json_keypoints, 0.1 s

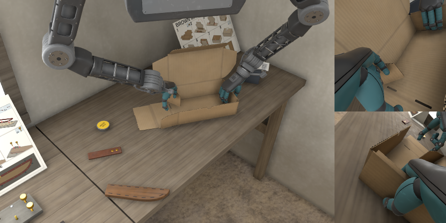R 195 -304 16, -1 1 -100, -23 97 1, 4, tips 17 41 122, 20 60 124, 4 58 124, -12 56 120. L 189 -24 61, 2 -14 -99, -81 58 -10, 46, tips 14 -6 121, 15 -89 122, 6 -44 75, -10 -40 66. Base. Camera -913 240 966, 74 -17 -65, -21 -98 1
{"right": {"points": [195.6, -304.3, 136.0, 197.4, -315.2, 15.9, 192.0, -292.2, 16.1], "thumb": [17.4, 40.6, 122.3], "index": [20.4, 60.1, 123.9], "middle": [4.2, 58.2, 123.7], "ring": [-12.3, 56.4, 120.5]}, "left": {"points": [186.3, -7.4, 179.7, 162.2, -4.9, 57.7, 215.1, -43.2, 64.1], "thumb": [14.4, -5.6, 121.1], "index": [15.5, -88.7, 122.3], "middle": [6.1, -43.7, 74.7], "ring": [-10.0, -40.2, 66.1]}, "base": [0.0, 0.0, 0.000]}

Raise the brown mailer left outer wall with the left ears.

{"right": {"points": [195.0, -302.8, 129.9, 197.1, -312.8, 9.9, 192.4, -293.3, 9.9], "thumb": [17.0, 56.1, 115.7], "index": [20.2, 50.5, 121.0], "middle": [4.5, 54.5, 122.1], "ring": [-12.3, 56.0, 120.3]}, "left": {"points": [177.1, 27.3, 179.3, 148.3, 30.1, 56.8, 210.5, -12.7, 64.7], "thumb": [17.5, 1.6, 124.3], "index": [14.5, -96.2, 125.1], "middle": [6.6, -43.6, 74.6], "ring": [-10.0, -40.2, 66.4]}}
